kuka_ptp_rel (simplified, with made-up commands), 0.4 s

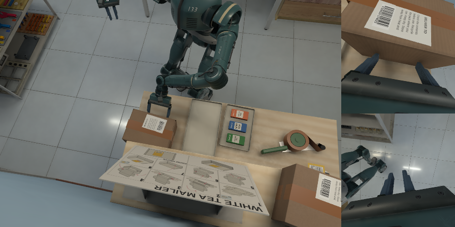R joints 88 91 -63 126 -71 96 -11, 327 -341 260, 16 20 -97, 76 -64 -1, 24. L joints 94 29 -122 100 -140 72 115, 566 184 55, 64 28 -71, 41 -91 1, 100. Torso joints 350. Base. Camera 799 592 1228, -23 -29 -93, -66 75 -7

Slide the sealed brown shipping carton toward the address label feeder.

R: PTP_REL {A1 0.30, A2 -0.26, A3 0.30, A4 -0.22, A5 0.27, A6 0.53, A7 0.19}
L: PTP_REL {A1 0.08, A2 0.67, A3 -0.05, A4 -10.46, A5 2.64, A6 -8.39, A7 -7.86}
SET_torso({t1 -2.8})
